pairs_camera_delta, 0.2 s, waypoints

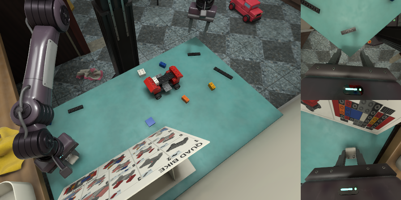R -282 207 594, 2 48 88, -60 71 -37, 31. L 223 -330 794, 3 47 88, -95 -27 17, 60. Base. Camera 644, -2 -47 -88

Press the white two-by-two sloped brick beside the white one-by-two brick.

R: position x=+33 y=-36 z=+2 rotation rx=-0.1 ry=-3.3 rz=-6.1 grip=-10 | L: position x=+0 y=+0 z=+0 rotation rx=-0.1 ry=+0.0 rz=+0.0 | base forward=+0 left=+0 turn_left=+0.0
